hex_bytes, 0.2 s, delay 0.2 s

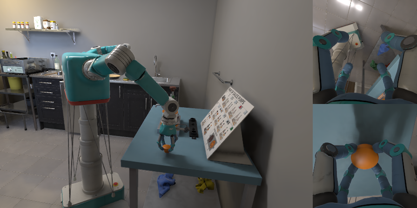R 70 459 785, 0 100 0, -88 0 -47, 36, tips 0 -25 122, 25 0 122, 0 25 122, -25 0 122. L -282 218 1781, 0 100 0, 54 0 84, 70, tips 0 42 123, 41 0 123, 0 -41 123, -42 0 123. Base. Camera 500, 1 29 96, 100 -4 0

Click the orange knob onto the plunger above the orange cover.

6D6724638800800800D4E800800800800800800800800800800800800800800800800800800727800800800800800800800800800800800800800800800
